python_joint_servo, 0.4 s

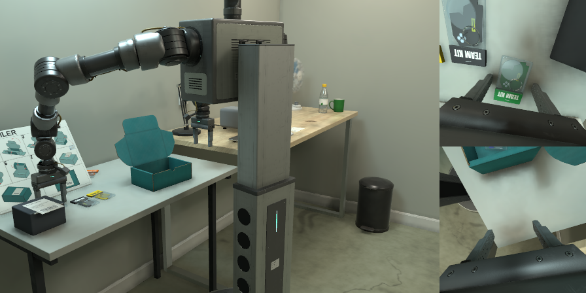R joints 83 17 -117 116 -66 -18 90, 388 -139 131, 0 0 -100, 99 10 0, 82. L joints 71 58 -124 73 -39 4 -62, 429 558 14, 0 -1 -100, -15 99 -1, 82. Torso joints 884. Base. Camera -986 1016 568, 71 -66 -25, -68 -74 0
right.servo_j([1.450, 0.304, -2.039, 2.024, -1.160, -0.320, 1.577])
right.gripper.move(0.082)
left.servo_j([1.232, 1.005, -2.164, 1.266, -0.675, 0.064, -1.076])
left.gripper.move(0.082)
torso.move(0.884)
base.move(0.000, 0.000, 0.000)

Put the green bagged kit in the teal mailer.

left.servo_j([1.233, 1.005, -2.164, 1.268, -0.676, 0.063, -1.075])
left.gripper.move(0.053)
